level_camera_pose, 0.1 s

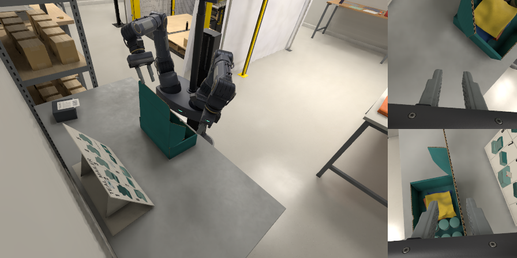R -163 520 847, 38 74 -56, -83 1 -55, 38. L 90 613 643, -25 97 6, 22 0 97, 28. Base. Camera 885, 7 69 72, 99 -10 0
R459630462538574444417501445038 L522653411475597506522500597028 B500500500

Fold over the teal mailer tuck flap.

R462632455544569442423496436035
